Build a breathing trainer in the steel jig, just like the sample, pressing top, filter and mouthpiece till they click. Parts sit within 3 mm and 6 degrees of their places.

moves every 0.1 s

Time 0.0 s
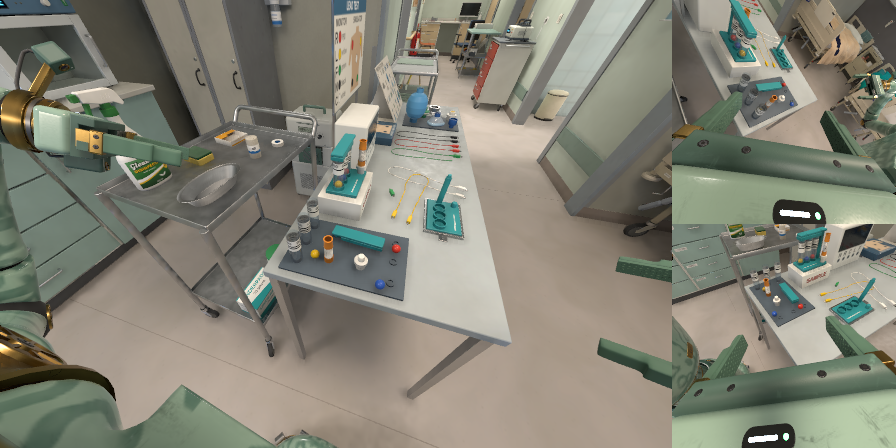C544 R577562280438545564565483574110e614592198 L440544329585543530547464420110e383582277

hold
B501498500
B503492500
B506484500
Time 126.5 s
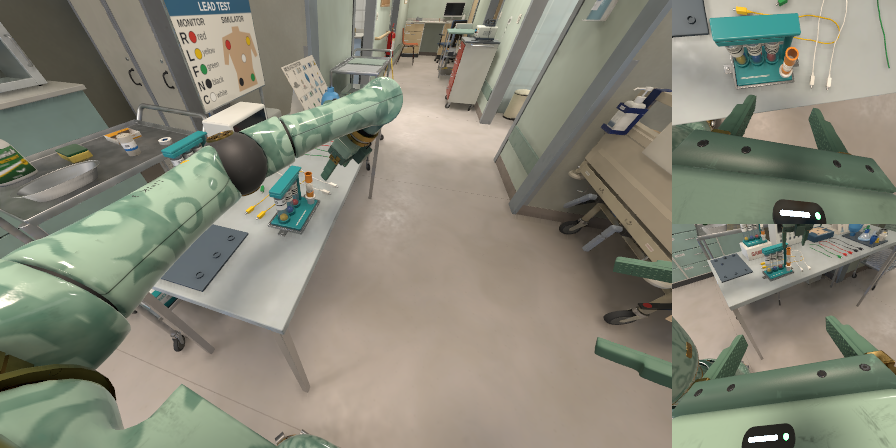C544 R577562281438545564565483574110e614593198 L498582383460587530560500580075e461544325

hold
hold
hold
hold
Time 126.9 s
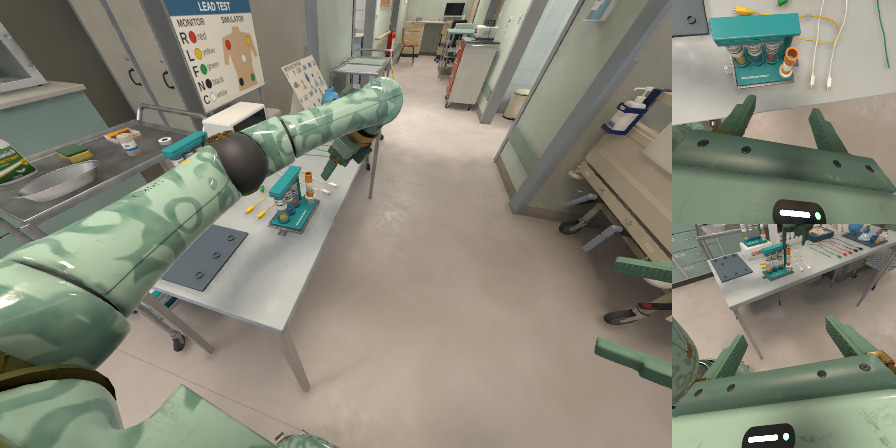C544 R577562281438545564565483574110e614593198 L498582383460587530560500580075e461544325

done
